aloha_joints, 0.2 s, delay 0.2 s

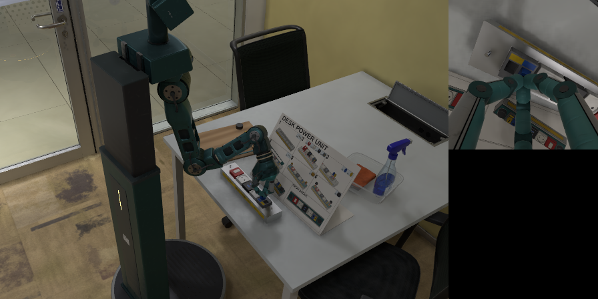R joints 40 5 123 -34 -102 -138, 297 -258 84, 0 0 -100, 12 99 0, 0, tips 0 -8 153, 7 4 153, -7 4 153. Torso joints 641. Base. Camera -669 -1160 1323, 51 60 -62, 78 -63 2
[0.694, 0.095, 2.152, -0.588, -1.781, -2.406, 0.00, 0.000, -0.008, 0.153, 0.007, 0.004, 0.153, -0.007, 0.004, 0.153, 0.641, 0.000, 0.000, 0.000]

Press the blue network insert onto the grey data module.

[0.693, 0.082, 2.126, -0.584, -1.750, -2.383, 0.00, 0.000, -0.005, 0.151, 0.002, 0.001, 0.150, -0.001, 0.000, 0.150, 0.640, 0.000, 0.000, 0.000]
